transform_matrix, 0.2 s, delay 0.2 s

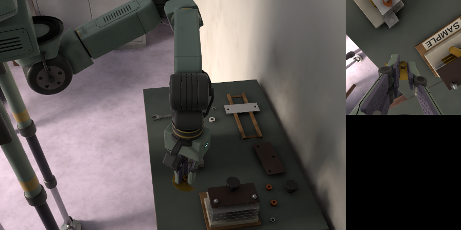R 467 -349 865, 0 -1 -100, 64 -77 0, 13. Base. Camera 260 -808 1528, 26 68 -69, 93 -36 -1
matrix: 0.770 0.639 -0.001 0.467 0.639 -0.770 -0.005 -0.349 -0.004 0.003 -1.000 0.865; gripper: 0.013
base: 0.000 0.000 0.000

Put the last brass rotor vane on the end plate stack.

matrix: 0.181 0.984 -0.004 0.480 0.984 -0.181 -0.001 -0.312 -0.001 -0.003 -1.000 0.883; gripper: 0.010
